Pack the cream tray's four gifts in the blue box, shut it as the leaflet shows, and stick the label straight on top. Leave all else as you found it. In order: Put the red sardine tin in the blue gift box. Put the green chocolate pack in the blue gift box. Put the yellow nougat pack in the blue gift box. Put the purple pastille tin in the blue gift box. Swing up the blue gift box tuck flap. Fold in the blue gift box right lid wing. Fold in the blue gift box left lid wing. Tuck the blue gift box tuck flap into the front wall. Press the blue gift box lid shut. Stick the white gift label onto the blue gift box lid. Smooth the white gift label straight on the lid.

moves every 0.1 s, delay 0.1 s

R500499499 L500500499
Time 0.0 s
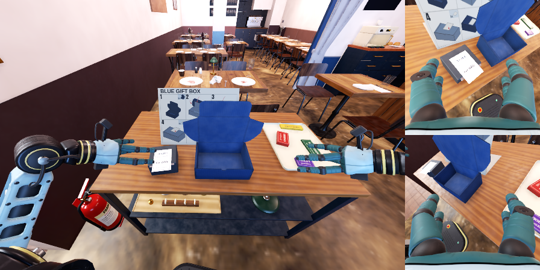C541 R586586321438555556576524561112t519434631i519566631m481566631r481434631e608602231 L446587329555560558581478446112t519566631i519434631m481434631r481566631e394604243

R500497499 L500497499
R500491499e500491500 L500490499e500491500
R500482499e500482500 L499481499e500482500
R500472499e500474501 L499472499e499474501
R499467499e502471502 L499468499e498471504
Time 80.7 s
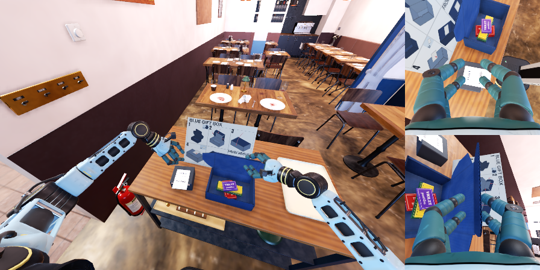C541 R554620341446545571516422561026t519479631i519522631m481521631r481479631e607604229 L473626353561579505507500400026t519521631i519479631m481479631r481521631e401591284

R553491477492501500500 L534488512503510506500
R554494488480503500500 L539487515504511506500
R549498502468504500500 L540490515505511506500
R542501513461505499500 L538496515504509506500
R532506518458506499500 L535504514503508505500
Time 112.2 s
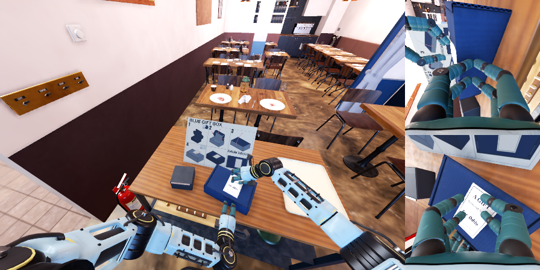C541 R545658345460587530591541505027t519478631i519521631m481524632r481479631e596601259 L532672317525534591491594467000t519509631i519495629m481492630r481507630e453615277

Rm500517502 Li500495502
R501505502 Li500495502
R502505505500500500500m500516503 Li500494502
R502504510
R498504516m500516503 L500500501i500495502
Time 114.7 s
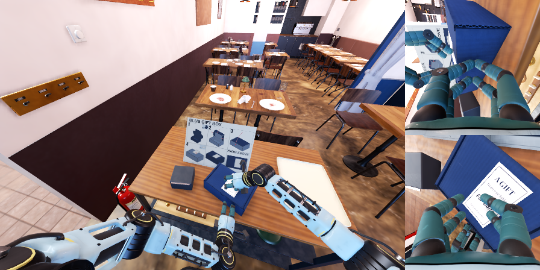C541 R533658337462587531592538507027t519478631i519521631m481536632r481479631e595604256 L531672317526534590491594467000t518510631i519497627m481493631r481507630e451615278

R475509509m500477498 Li500491505
R487505506 Lt500499500i500491504
Li500492504
Rm500499501 Li500493503
Rm500505501
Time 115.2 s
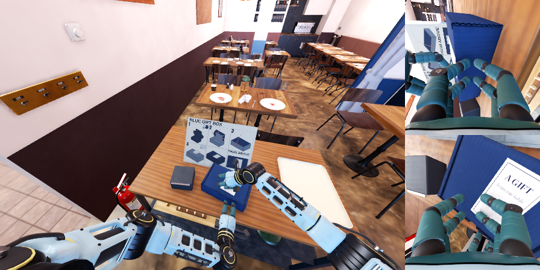C541 R527660338460587529591540505027t519478631i519521631m481514630r481479631e590605258 L532672316525534590491594467004t519509631i519489632m481491631r481510631e452615276

Rm500507501
hold
Li500498501
R499501500m500504501
Rm500505501 Li500499500
Li500499500
Rm500506502 Li500500499
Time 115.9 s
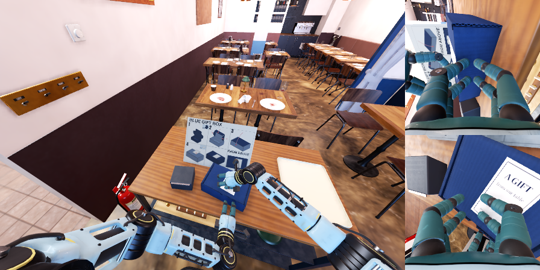C541 R526660339460587530591541505027t519478631i519521631m481518630r481479631e590605258 L532672316525534591491594467005t519509631i519488632m481491631r481510631e452615276

Li500501500
Rm500507502 Li500502499
Rm500508502
R500502500 Li500502499
R500503500m500509502
R500504500
Rm500511503
hold
R499503499m500513503
Rm500514504
Rt500499501i500502500m500516504r500498500 Lt500502500i500499500m500498500r500501500
R499499499t500487501i500513500m500531502r500486500 L498497496t500514500i500487500m500486500r500513500e500499503
R499492499t500475500i500525500m500547497r500475500e505496502 L497494491t500525500i500475500m500475500r500525500
R505480495t500477500i500524500m500553495r500476500 L491486485t500534500i500466500m500466500r500535500
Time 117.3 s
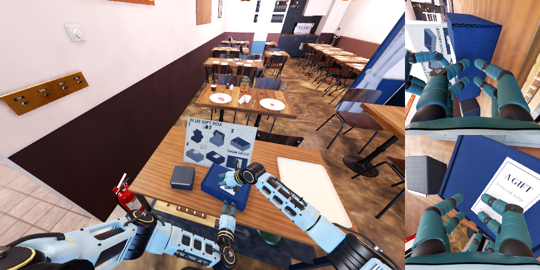C541 R526659339460587530591541505033t519475632i519524631m481519630r481476631e590605259 L532672316525534591491594467010t519513631i519487631m481488631r481512631e452615276

R513469489m500550491 L483478479t500526500i500472500m500472500r500528500
R524466479m500536489 L472472484r500518499
R534467469m500499500 L461471496i500492499r500508499e458491515
R542473461m500480506 L452471510e452484519
R546477458m500477507 L448473518e449479519
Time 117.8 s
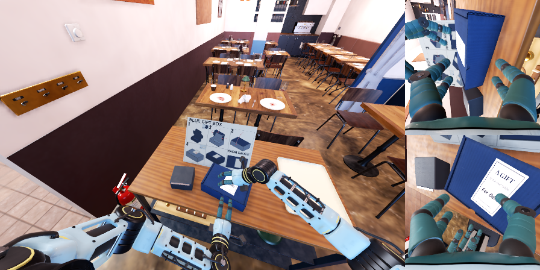C541 R533648333460587530591541505079t519452632i519548631m481572624r481452631e599601253 L523663310526535590491594466078t519548631i519453632m481453631r481547631e441614279

R547480458m500484504 L447474522e448476516
R547480458m500491502 L448475523e448474512
R541482463 L454478520e455476508
R531486470m500498500 L464482515
R519491481 L477489510
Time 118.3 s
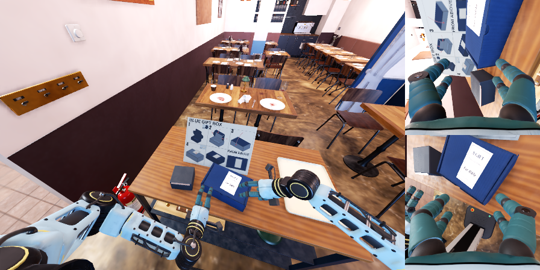C541 R555638315460586531591540505080t519452632i519548631m481549631r481452631e619587232 L500651319526535590491594466080t519548631i519452631m481452631r481548631e416602286

L488494505
R503498496
hold
hold
hold
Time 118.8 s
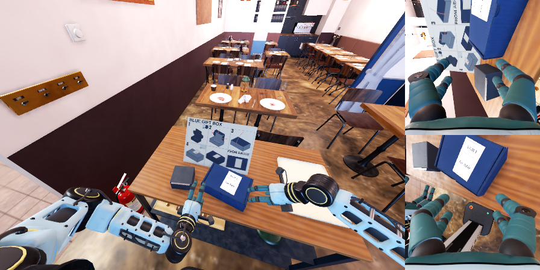C541 R558637311460587530591541505080t519452632i519548631m481548631r481452631e621584230 L496649321525534591491594467080t519548631i519452631m481452631r481548631e413600286

hold
hold
L498500499
R500499499
hold
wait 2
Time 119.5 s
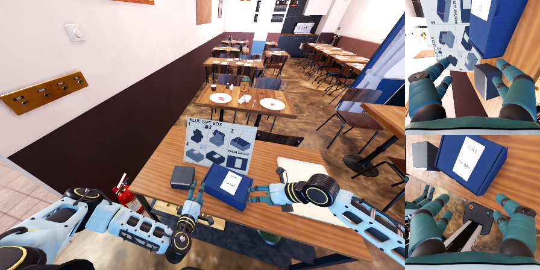C541 R558636311460587530591541505080t519452632i519548631m481548631r481452631e621584230 L495649321525534591491594467080t519548631i519452631m481452631r481548631e413600286

hold
hold
R499500499
hold
hold
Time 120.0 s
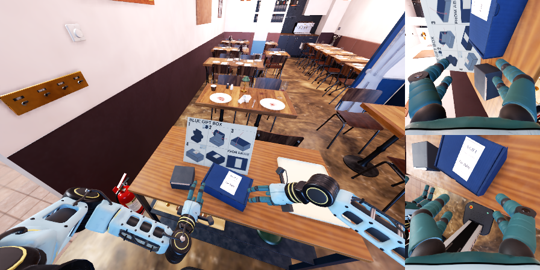C541 R558636311460587530591541505080t519452632i519548631m481548631r481452631e621584230 L495649321525534591491594467080t519548631i519452631m481452631r481548631e413600286

done
